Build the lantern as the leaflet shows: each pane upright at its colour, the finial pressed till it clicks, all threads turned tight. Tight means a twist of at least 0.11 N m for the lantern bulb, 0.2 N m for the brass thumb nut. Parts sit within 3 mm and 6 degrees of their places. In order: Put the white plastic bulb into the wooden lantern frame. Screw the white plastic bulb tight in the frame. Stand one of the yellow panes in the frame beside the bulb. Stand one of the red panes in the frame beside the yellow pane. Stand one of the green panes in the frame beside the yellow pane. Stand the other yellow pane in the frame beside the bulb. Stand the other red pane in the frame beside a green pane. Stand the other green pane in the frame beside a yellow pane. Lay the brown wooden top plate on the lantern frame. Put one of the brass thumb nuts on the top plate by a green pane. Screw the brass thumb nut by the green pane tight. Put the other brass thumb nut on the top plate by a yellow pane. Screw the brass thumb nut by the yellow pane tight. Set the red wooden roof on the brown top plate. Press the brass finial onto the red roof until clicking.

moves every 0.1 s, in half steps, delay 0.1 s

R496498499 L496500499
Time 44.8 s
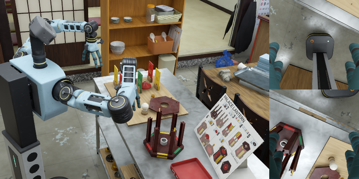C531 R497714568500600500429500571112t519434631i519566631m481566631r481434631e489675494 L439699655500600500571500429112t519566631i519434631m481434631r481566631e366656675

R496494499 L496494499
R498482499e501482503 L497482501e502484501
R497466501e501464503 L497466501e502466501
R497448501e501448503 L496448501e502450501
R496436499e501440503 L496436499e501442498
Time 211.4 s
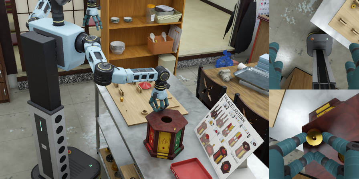C531 R538732580500600499570500429020t518483631i519518631m481505627r481493627e465669559 L429674746500600500582500443112t519566631i519434631m481434631r481566631e354631753

R493496522502650500500t500512496i500481493m500495498r500505498e500512502
R497496524502650500500t501511496i500482493m500496498e508516506
R503496524500650500500r500504498e514514507
R509498522500650500500e519514509
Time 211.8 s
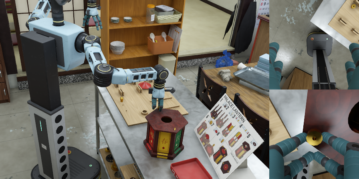C531 R537732584499600500492500400020t518483631i519519631m481506627r481493627e465671559 L429674746500600500582500443112t519566631i519434631m481434631r481566631e354631753

R513498517500648500500i500483493m500496498e519512509
R517498515500648498500t500510497r500503499e517514509
R519496511500648498500m500497499e521514511
R522496505500650498500e521514511
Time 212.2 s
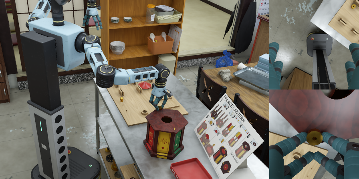C531 R539732587499600500419499441020t519483631i519519631m481506627r481493627e468673560 L429674746500600500582500443112t519566631i519434631m481434631r481566631e354631753

R522496501500650500500e521512511
R522498495500650500500t500508497i500484494m500498499r500502499e519512511
R520498491500648500500i500485495m500499500r500501500e513512509
R517496485500648498500t500507498i500486495m500500499r500500499e513512509
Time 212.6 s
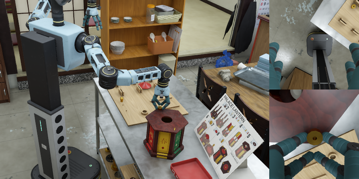C531 R543732588499600500403499523020t519483631i519519631m481506627r481493628e471675562 L429674746500600500582500443112t519566631i519434631m481434631r481566631e354631753

R513496481500648498500i500487496m500501500r500499500e508512508
R511496477500650500500t500506498e504512506
R505498476500650500500i500486495m500499500r500501500e502516506
R501498476500648500500t500507498i500485495e498518504
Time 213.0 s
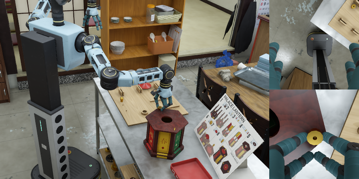C531 R546732585500600501454500589021t519483631i519520632m481507627r481492628e473677563 L429674746500600500582500443112t519566631i519434631m481434631r481566631e354631753

R495498476500648500500e494518502
R491496476500648500500e490520503
R487496479500640500500i500487496e488522503
R485496483500626500500t500506498i500488496m500501500r500499500e488520503
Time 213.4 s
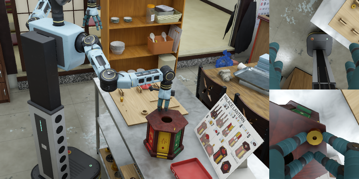C531 R546732582500600500537500593021t519483631i519519631m481507628r481492628e471681564 L429674746500600500582500443112t519566631i519434631m481434631r481566631e354631753

R485498489500594500500t500505498i500489496m500502500r500498500e490514501
R490498493500556500500i500490497m500503501r500497501e494508500
Rm500502501r500498501
Rt500508497i500485494m500497499r500503499
